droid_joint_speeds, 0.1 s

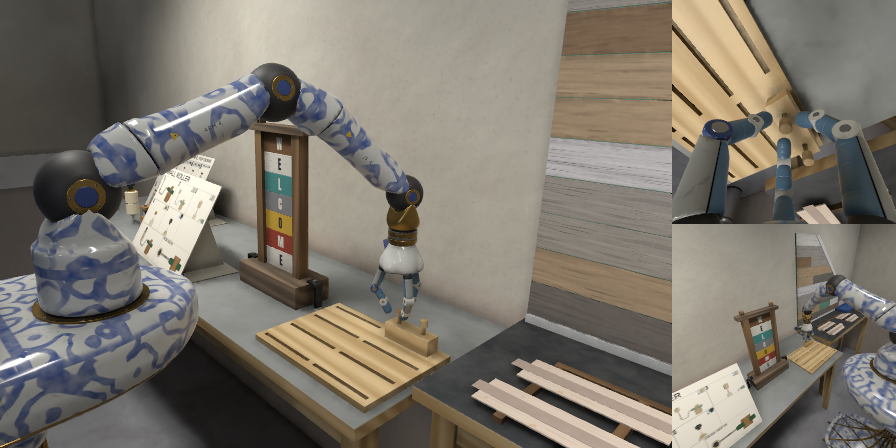R joints 8 60 -13 73 15 47 38, 613 -154 45, 1 0 -100, 47 -88 1, 32, tips 0 -24 146, 20 12 146, -21 12 147. Torso joints 591. Base. Camera -153 -739 497, 67 69 -27, 72 -70 2

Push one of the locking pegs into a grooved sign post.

[0.00, 0.00, 0.00, 0.00, 0.00, 0.00, 0.00, 0.85, 0.000, 0.000, 0.000, 0.000, 0.000, 0.000, 0.000, 0.000, 0.000, 0.000, 0.000, 0.000, 0.00]
